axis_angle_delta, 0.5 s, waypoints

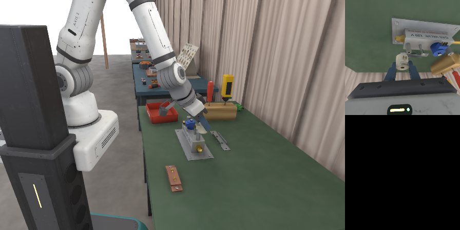R 59 -474 977, 28 -50 -82, 87 49 -1, 31. Base. Camera -617 -439 1310, 91 11 -41, 12 -99 2

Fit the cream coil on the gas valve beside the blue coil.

position: 5.6 2.8 0.1; rotation: -0.04 -0.03 1.00 3.9; gripper: 0.0
base: 0.0 0.0 0.0
